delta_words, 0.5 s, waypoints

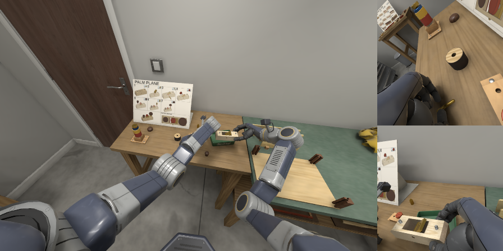R 251 501 452, -69 72 9, 14 1 99, 32, tips 15 26 124, 23 72 125, 6 73 125, -10 43 56, -22 41 51. L -3 622 459, 0 100 0, 100 0 2, 6, tips 18 -32 106, 18 -62 108, 7 -43 74, -10 -40 66, -21 -39 60. Base. Head 6 43. Camera 625, 0 69 73, 100 0 0

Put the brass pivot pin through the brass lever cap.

R tipaway 0 close 14t504536485i498480495m500483494r501499500l501500501 L down 12 tipaway 0 close 6t500496500i501505500m500500500r500500500l500500500 B500500500 E500500
